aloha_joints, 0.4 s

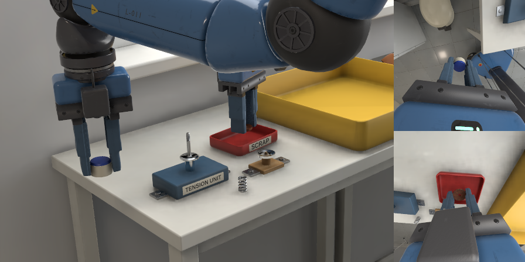R joints 2 26 54 0 -80 -2, 576 -233 44, 0 0 -100, 0 -100 0, 30. L joints -4 21 77 0 -98 142, 563 182 130, 0 0 -100, -67 -74 0, 28. Torso joints 786. Base. Camera 0 780 472, 52 -78 -35, -84 -54 -5
[-0.069, 0.366, 1.346, 0.000, -1.713, 2.473, 0.30, 0.034, 0.449, 0.944, 0.000, -1.394, -0.034, 0.32, 0.786, 0.000, 0.000, 0.000]

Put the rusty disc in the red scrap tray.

[-0.069, 0.366, 1.347, 0.000, -1.713, 2.473, 0.00, 0.035, 0.480, 0.822, 0.000, -1.304, -0.034, 0.00, 0.786, 0.000, 0.000, 0.000]
